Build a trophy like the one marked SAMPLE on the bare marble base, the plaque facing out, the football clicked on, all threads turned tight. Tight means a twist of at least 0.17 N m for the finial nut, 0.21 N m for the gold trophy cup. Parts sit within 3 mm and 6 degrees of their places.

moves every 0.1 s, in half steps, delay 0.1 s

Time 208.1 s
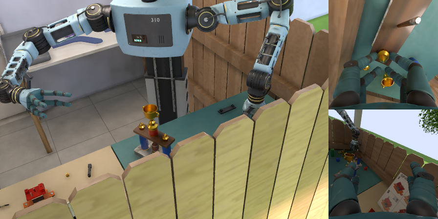C538 R394662468593507463468465412112t519434631i519566631m481566631r481434631e352648564 L570721491500600500422500562020t519519631i519482631m481491630r481509630e598621547

Lt500481492i500529485m500519488r500481488
Lt500480492i500531484m500520488r500480488
L500500500
Lr500479487
Lt500477490i500535480m500524484r500475484
Lt500474487i500539476m500528480r500472480
L500500500500508500500t500471484i500542471m500531475r500469475
L502500498500524500500t500469482i500545466m500534471r500466471
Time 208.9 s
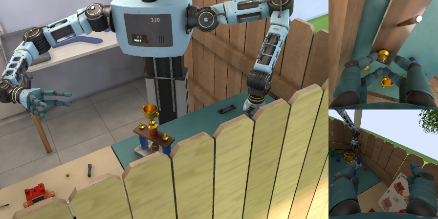C538 R394662468593507463468465412112t519434631i519566631m481566631r481434631e352648564 L570721492500600500422500562017t518517630i519484631m481495628r481505628e598621547

L504500496498538500500
L504500494498548500500t500469482m500534471
L504500494498552500500
L504500492500552500500
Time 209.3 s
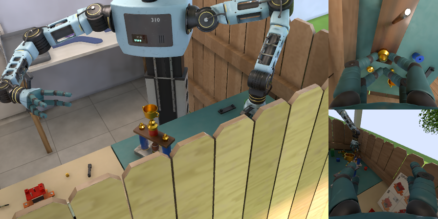C538 R394662468593507463468465412112t519434631i519566631m481566631r481434631e352648564 L571721491500600500436500577017t518517630i519484631m481495627r481505628e598621546

L502500492500552500500
L502500492500552500500
L502500494500544500500
L500500496500530500500
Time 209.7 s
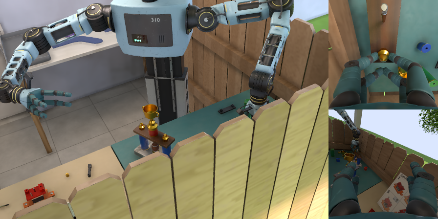C538 R394662468593507463468465412112t519434631i519566631m481566631r481434631e352648564 L572721490500600500461500592016t519517630i519484631m481495627r481505628e598622546

hold
hold
hold
hold
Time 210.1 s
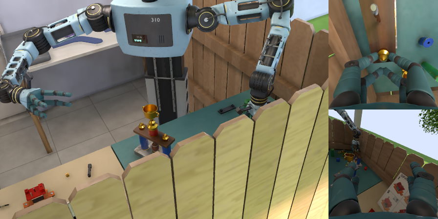C538 R394662468593507463468465412112t519434631i519566631m481566631r481434631e352648564 L572721489501600500469500595016t519517630i519484631m481495627r481505628e598622546

L498500500500514502500
L498500498500528502500
L498500496500538500500
L498500496500542500500
L496500494500544500500
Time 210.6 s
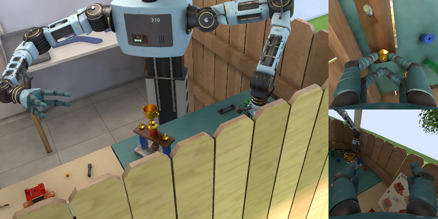C538 R394662468593507463468465412112t519434631i519566631m481566631r481434631e352648564 L572721489500600500480500598016t519516630i519484631m481495627r481505628e598622546

L496500496500542500500
L494500498500532500500
L494500500
hold
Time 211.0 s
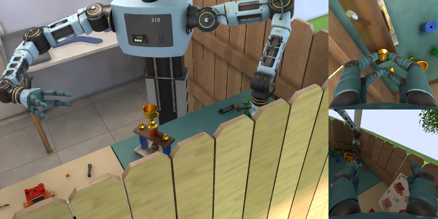C538 R394662468593507463468465412112t519434631i519566631m481566631r481434631e352648564 L573721488500600500502500600016t519516630i519484631m481495627r481505628e598623545

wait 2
Lt500476488i500537477m500528480r500472480
Lt500492497i500514495m500510495r500490495
Lt500501500i500499500m500499500r500501500
Lt500503500i500497500m500497500r500503500
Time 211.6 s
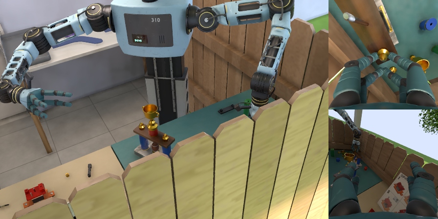C538 R394662468593507463468465412112t519434631i519566631m481566631r481434631e352648564 L573721487501600500505500600017t520517630i519483631m481495628r481505628e598623545

Lt500504500i500496500m500496500r500504500
Lt499506500i500495499m500488501r500512501
Lm500487502r500513502
Lt499501501i500498500m500489502r500511502
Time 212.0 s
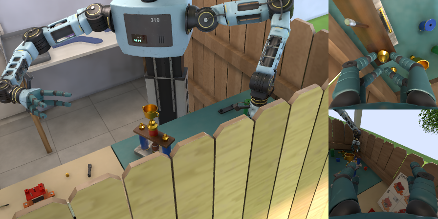C538 R393662468593507463468465412112t519434631i519566631m481566631r481434631e352648564 L572720487500600500506500600027t519522630i519479631m481489628r481511628e598623545

L500496502t500499501m500493502r500507502
L500468502
L500434502
L500410502
